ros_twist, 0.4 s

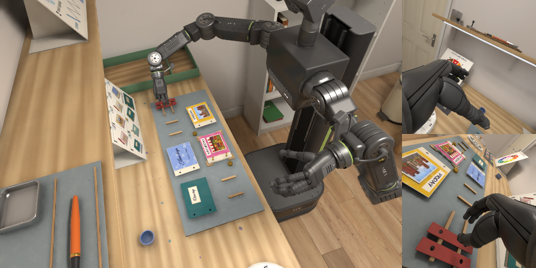R 577 -260 62, 0 5 -100, 11 99 5, 27, tips 12 19 104, 20 59 105, 5 59 105, -8 34 56, -18 33 50. L 397 454 410, 72 -56 -41, -64 -76 -8, 81, tips 13 10 103, 18 -89 104, 3 -90 105, -11 -90 102, -24 -88 86. Base. Camera 631 736 946, -13 -63 -76, -95 29 -7

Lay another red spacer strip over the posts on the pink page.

right_twist: {linear: {x: 0.014, y: -0.022, z: -0.003}, angular: {x: 0.01, y: 0.00, z: 0.14}}
right_gripper: {position: 0.027}
right_thumb: {thumb_x: 0.000, thumb_y: 0.000, thumb_z: 0.000}
right_index: {index_x: 0.000, index_y: 0.000, index_z: 0.000}
right_middle: {middle_x: 0.000, middle_y: 0.000, middle_z: 0.000}
right_ring: {ring_x: 0.000, ring_y: 0.000, ring_z: 0.000}
right_little: {little_x: 0.000, little_y: 0.000, little_z: 0.000}
left_twist: {linear: {x: 0.000, y: 0.000, z: 0.000}, angular: {x: 0.00, y: 0.00, z: 0.00}}
left_gripper: {position: 0.081}
left_thumb: {thumb_x: 0.000, thumb_y: 0.000, thumb_z: 0.000}
left_index: {index_x: 0.000, index_y: 0.000, index_z: 0.000}
left_middle: {middle_x: 0.000, middle_y: 0.000, middle_z: 0.000}
left_ring: {ring_x: 0.000, ring_y: 0.000, ring_z: 0.000}
left_little: {little_x: 0.000, little_y: 0.000, little_z: 0.000}
cmd_vel: {linear: {x: 0.000, y: 0.000}, angular: {z: 0.000}}
